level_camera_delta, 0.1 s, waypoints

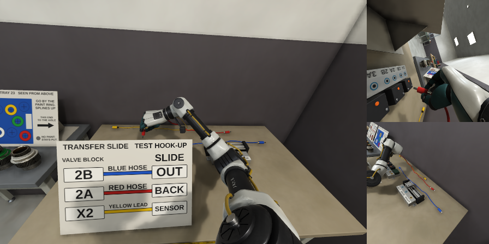R -173 411 550, -56 78 28, -75 -34 -57, 3, tips 16 34 124, 16 59 124, 7 45 63, -10 43 56, -22 42 51. Base. Head -50 30. Camera 560, 3 54 84, 100 -5 0

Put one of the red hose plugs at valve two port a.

R482487460527473501497t501514495i502487495m500500500r500500500l501499500 B500500500 E500500
